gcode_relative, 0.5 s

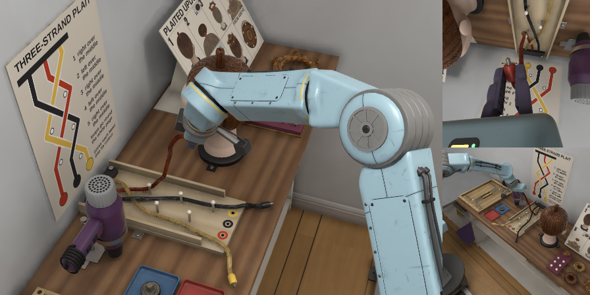R 569 -412 261, 34 -28 -90, -11 94 -34, 14. Camera 213 360 1056, 26 -67 -69, -94 -35 -1

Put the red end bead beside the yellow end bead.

G91 G1 X-13.3 Y87.4 Z-51.6 A10.7 B-4.1 C-19.5 S9.0
